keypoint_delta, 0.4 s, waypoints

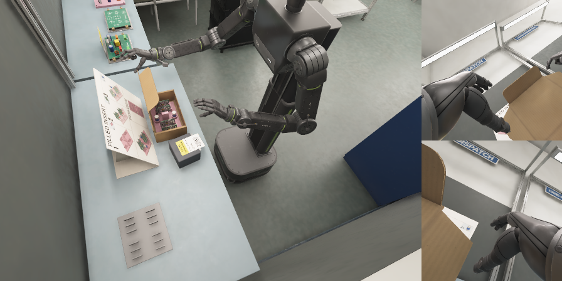R -340 767 855, -72 42 -56, -47 -88 -5, 78, tips 13 -6 104, 20 85 105, 5 85 105, -8 34 55, -18 33 50. L 0 760 602, -96 28 -4, 28 96 -7, 79, tips 13 6 104, 17 -85 106, 3 -85 105, -11 -85 102, -23 -84 88. Base. Camera 1839, 6 86 51, 100 -7 0

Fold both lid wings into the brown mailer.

R500500500498496499502504500t500501500i500500500m500499500r500500500l500500499 L497529387485477537503482501t500500500i500500499m500500500r500500500l500500500 B500500500
